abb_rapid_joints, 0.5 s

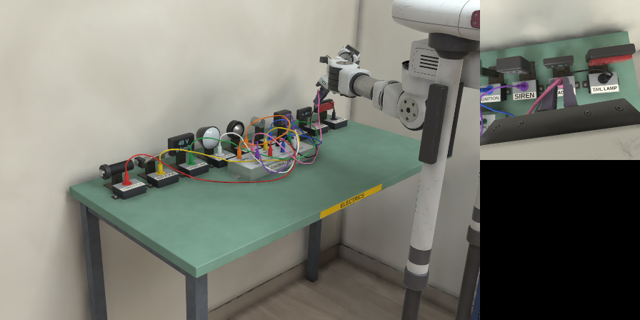R joints 13 89 90 47 -59 -76 -71, 912 -401 131, 54 4 -84, 11 -99 2, 12. Torso joints 669. Base. Camera -478 1283 732, 68 -63 -37, -67 -74 1
MoveAbsJ [12.8,89.2,90.3,47.5,-59.5,-76.0,-70.9], vmax, fine, tool0;
g_MoveTo 12.2;
Set_torso [669.0];
Set_base [0.0,0.0,0.0];

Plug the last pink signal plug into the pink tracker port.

MoveAbsJ [15.9,86.1,93.3,40.9,-60.5,-72.9,-71.1], vmax, fine, tool0;
g_MoveTo 0.4;
Set_torso [667.6];
Set_base [0.1,0.0,0.0];
